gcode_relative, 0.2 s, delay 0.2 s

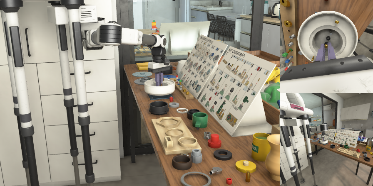R 519 -190 57, 0 0 -100, -98 -21 0, 10. Base. Camera -273 -1662 527, 40 87 -29, 90 -43 -3

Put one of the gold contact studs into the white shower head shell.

G91 G1 X0.2 Y0.4 Z-2.9 A0.0 B0.0 C0.0 S0.5
